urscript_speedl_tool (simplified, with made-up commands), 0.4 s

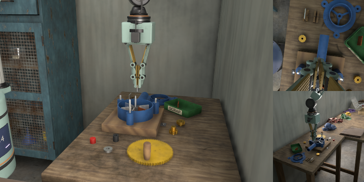R 9 267 981, 0 100 1, 97 0 -23, 2. Base. Camera 407, 0 30 95, 100 -1 0

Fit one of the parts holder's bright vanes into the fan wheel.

speedl(in_tool([-0.119, 0.026, 0.061, 0.00, 0.00, 0.00]), a=5)
rq_move(255)
set_base([0.000, 0.000, 0.000])
